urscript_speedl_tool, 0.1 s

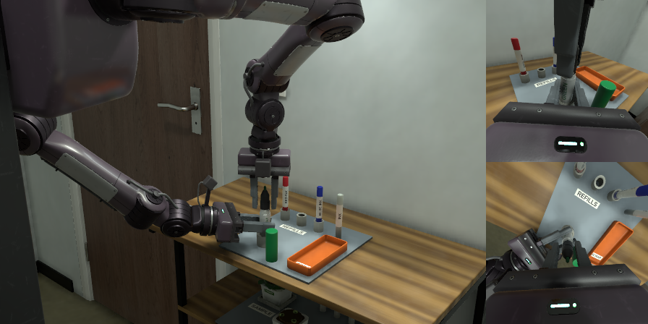R 41 528 1174, 0 100 0, 99 0 -13, 31. L 47 581 1176, 96 17 20, 20 0 -98, 23. Base. Camera 639, 0 34 94, 100 1 0

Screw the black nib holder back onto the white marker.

speedl(in_tool([-0.008, -0.001, 0.002, 0.01, -0.03, -2.09]), a=5) # right
rq_move(184) # right
speedl(in_tool([0.000, 0.000, 0.000, 0.00, 0.00, 0.00]), a=5) # left
rq_move(255) # left
set_base([0.000, 0.000, 0.00])
